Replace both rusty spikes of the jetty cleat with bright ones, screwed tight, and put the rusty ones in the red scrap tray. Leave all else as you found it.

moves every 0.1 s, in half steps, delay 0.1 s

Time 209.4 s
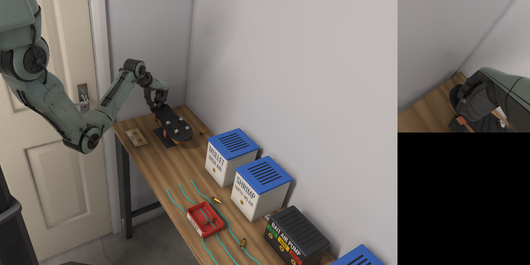C538 R471722580500600501568499574010t520542648i531570650m508571650r486552568e420694481

R501496498499494502500t500499500
R501494498500486500500i500501499m500501499
R500496500500472500500t500499499
R500498500500460500500t500497500i500503500m500504500
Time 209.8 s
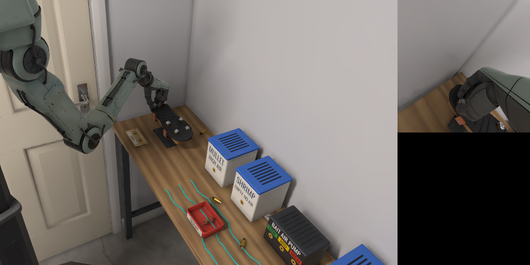C538 R472722580500600500564500577013t520540649i531572650m508573650r486552568e420694481

R501500498500446500500i500504500
R500502500500436500500i500503500
R502502501500432500500t500498500r500498505
R501504498499430502500r500497508
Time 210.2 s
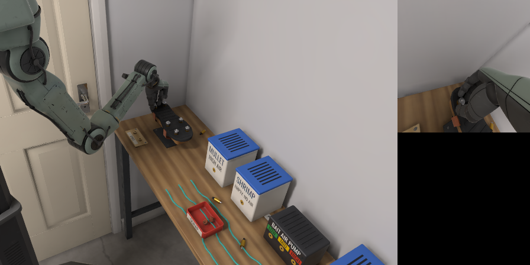C538 R472721580500600500535500594019t520538648i531575649m508576650r486552568e425693481

R503502500500430503500r500497508
R502502501500428503500r500499506
R502502501500424500500r500499504
R500502500500422500500t500499500i499501500r500500503
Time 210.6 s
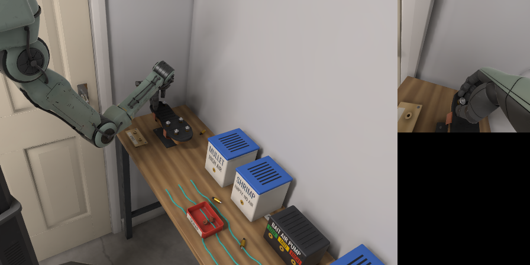C538 R472722580500600500475500597021t520536648i531576649m508576650r487549576e434688486

R500500500499422502500
R502500501499424502500r500500501
R502500501499430502500
R500498500499438502500
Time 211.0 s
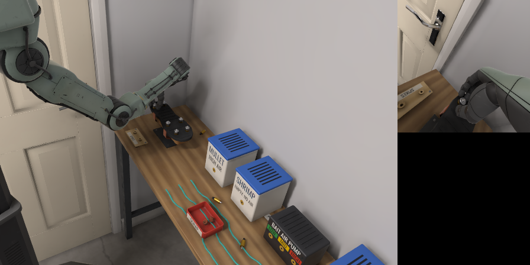C538 R472722580500600500424500565021t520536648i530577649m508576650r487549579e445676498

R500498500500452500500t499499501
R500498500500468500500
R500500500500482500500
R500500500500492500500
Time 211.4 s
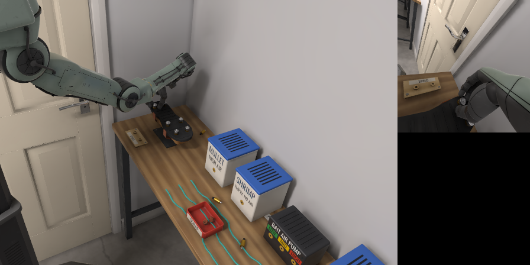C538 R472722580500600500405500533022t519535649i530577649m508576650r487548579e451664507

hold
hold
Rt500503499m500499500
Rt500507499i500497500m500495500
hold
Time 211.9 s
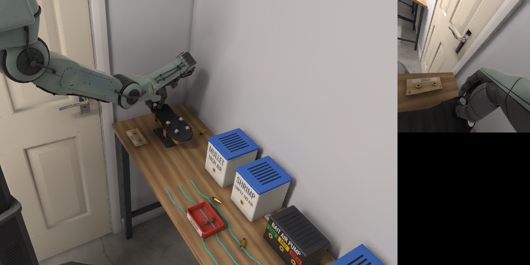C538 R472722580500600500404500529022t519535649i530577649m508576650r487548579e451663508

Rt500504500m500495500
R500498500500502500500t500498500i500497500m500498500
Ri500497501m500500499
R498500499500502500500i500497501
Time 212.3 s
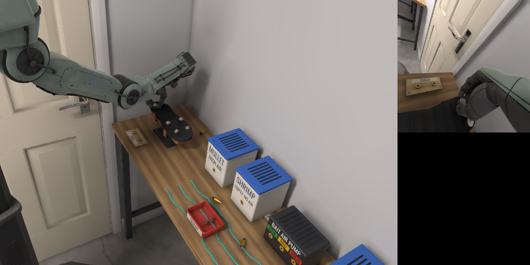C538 R472722580500600500405500530014t519540649i530574649m508572650r487548579e451663508

R500500497500506500500i500496500
R501500498500520500500i500494499
R501500498500534500500i500494499m500501500
R501500498500550500500t501504499i500497499m500499500
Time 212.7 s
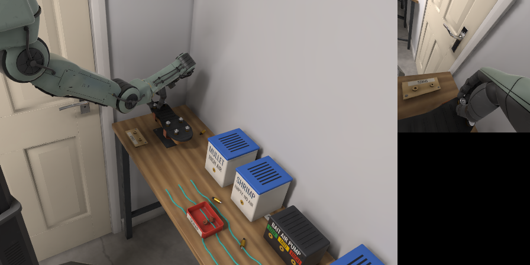C538 R472722580500600500409500540014t519538648i531570650m508573649r487548579e450666506

R500500500500564500500t501510498i499496498m500496499r500500497
R500500500500570500500t502514496i498494497m499494498r500500496
R500500500500572500500
R500500500500572500500t501511497i499493498m499493498r500500497
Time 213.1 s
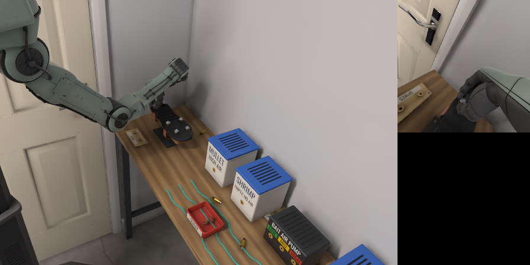C538 R472722580500600500439500579009t520542648i531569650m508573649r487548576e443679495

R500500500501572498500t501510497r500500497
R500500500501574498500r500500497
R500500500500574500500r500501497
R500500500500572500500r500501497
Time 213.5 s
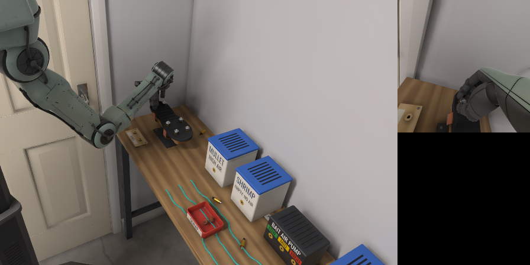C538 R472722580500600500491500600009t520542648i532568650m507572650r487548573e432689485

R500500500500570500500
R501500498498568499500r500501497
R501500498498566499500
R501500498500558500500
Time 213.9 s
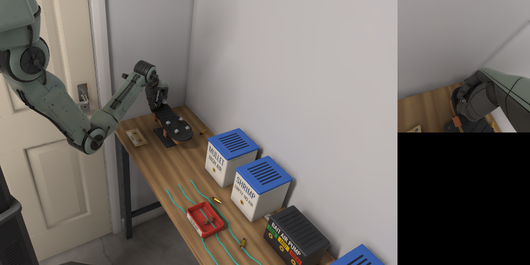C538 R471722580500600500543500590009t520542648i532568650m507571650r487550569e424694481

R501500498500546500500t500510497r500502498
R501500498498528499500
R501500498498512499500
hold
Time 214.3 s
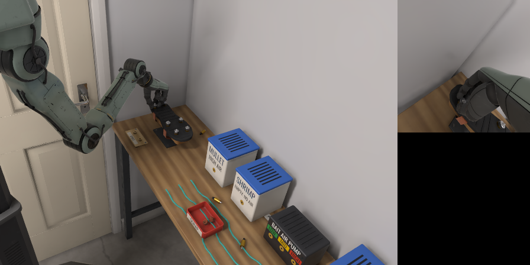C538 R471722580500600500567500574008t520542648i532568650m507571650r487552567e420694481

hold
R502498497500498500500t500507498i498495498m500496498
R502496497500496500500t500502500i499499500m500499500
R502494497500492500500t500499500i500501500m500501500
R502494497500486500500
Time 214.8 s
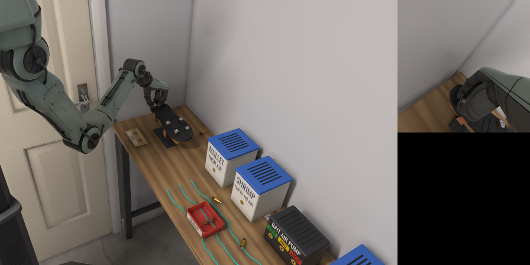C538 R471722580500600500568500573009t520542648i531568650m508571650r487552567e420694481

R502494497499474502500t500499499i500500499m500501499
R501498498499462502500i500500499m500501500
R500500500500446500500t500497500i500502499m500504500
R500502500500436500500t500496500i500502499
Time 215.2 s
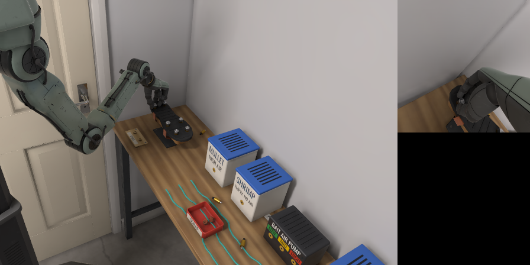C538 R472721580500600500553500585013t520540648i532571650m508573649r487552567e422694481

R501502498499430502500t500497500i499502500
R501504498499428502500t500499500i499502500r500499502
R502504501502428501500i500502500r500499503
R502504501502426501500i500501500
